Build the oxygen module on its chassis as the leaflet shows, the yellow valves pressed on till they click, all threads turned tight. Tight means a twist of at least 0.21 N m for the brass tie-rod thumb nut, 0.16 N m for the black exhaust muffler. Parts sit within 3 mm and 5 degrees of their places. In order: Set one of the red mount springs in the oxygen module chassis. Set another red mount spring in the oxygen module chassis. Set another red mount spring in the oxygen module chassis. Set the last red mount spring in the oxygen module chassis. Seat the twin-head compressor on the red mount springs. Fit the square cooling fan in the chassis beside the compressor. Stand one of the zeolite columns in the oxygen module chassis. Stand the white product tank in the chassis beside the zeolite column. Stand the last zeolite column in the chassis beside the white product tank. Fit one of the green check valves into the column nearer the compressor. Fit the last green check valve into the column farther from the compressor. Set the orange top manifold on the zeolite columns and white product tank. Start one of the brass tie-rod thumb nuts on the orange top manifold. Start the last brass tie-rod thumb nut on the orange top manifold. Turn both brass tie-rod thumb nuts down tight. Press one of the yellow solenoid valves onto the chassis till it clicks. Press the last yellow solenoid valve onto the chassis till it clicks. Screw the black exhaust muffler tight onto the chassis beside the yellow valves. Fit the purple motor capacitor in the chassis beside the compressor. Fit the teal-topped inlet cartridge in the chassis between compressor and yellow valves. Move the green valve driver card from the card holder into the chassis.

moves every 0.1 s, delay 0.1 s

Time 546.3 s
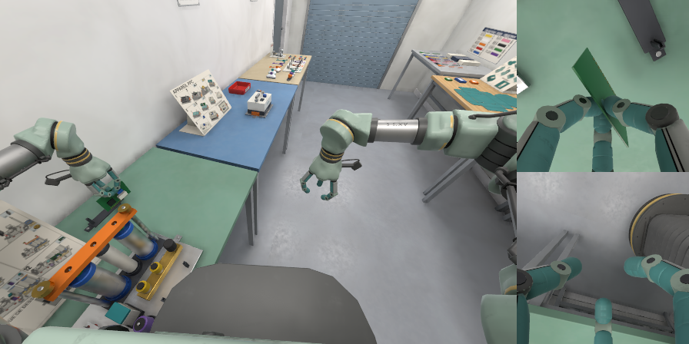C546 R550616348500600500450500414047t500469646i528516646m473516646e607540309 L374622352499600500407499537000t500509646i506497646m495497646e364561282

L561497501500504499500
L561497498500504500500
L561496495500504500500
L560496491500504500500
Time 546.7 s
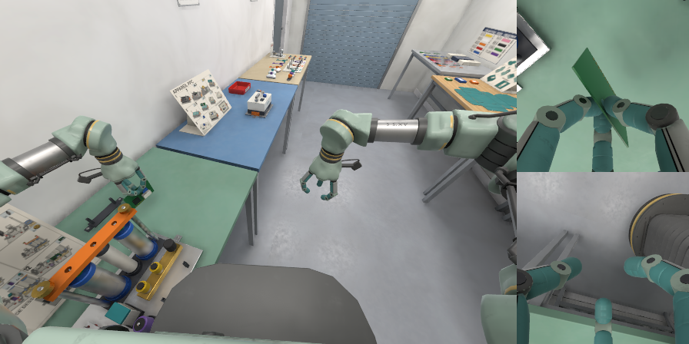C546 R550616348500600500450500413047t500469646i528516646m473516646e607540309 L396622352499600500409499541000t500509646i506497646m495497646e368563288

L559496487500504499500
L558497482500504499500
L557497479500504500500
L556497476500504500500
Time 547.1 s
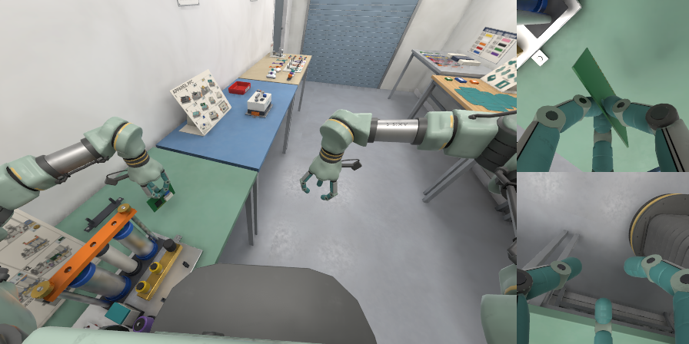C546 R550616348500600500450500413047t500469646i528516646m473516646e607540309 L418621347500600500411500546000t500509646i506497646m495497646e372566295

L556497474499503500500
L555497472499503499500
L554497471500504499500
L554497471500504500500
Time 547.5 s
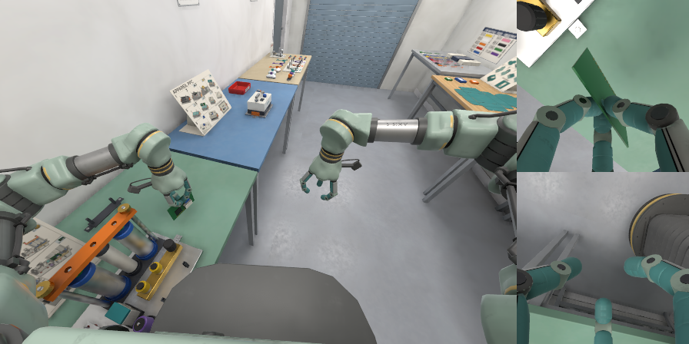C546 R550616348500600500450500413047t500469646i528516646m473516646e607540309 L439621338500600500413500550000t500509646i506497646m495497646e380569303

L553497472500504500500
L550497474500504500500
L544497477
L528497484
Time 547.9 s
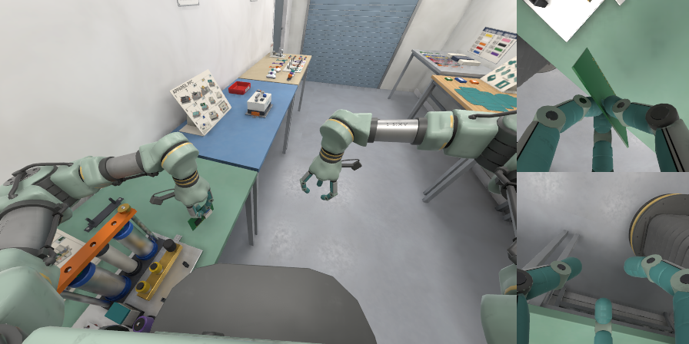C546 R550616348500600500450500413047t500469646i528516646m473516646e607540309 L458620328499600500416499554000t500509646i506497646m495497646e392572313

L512498492499501499500
L502499497
hold
hold
